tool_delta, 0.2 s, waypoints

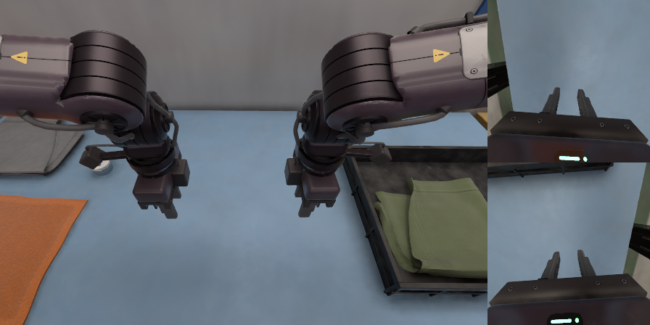R 116 405 250, 0 100 1, 2 1 -100, 34. L -138 405 247, 0 100 1, -1 -1 100, 34. Base. Head 0 49. Camera 577, 0 75 66, 100 0 0

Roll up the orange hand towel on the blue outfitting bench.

R499500500 L501500500 B500552501
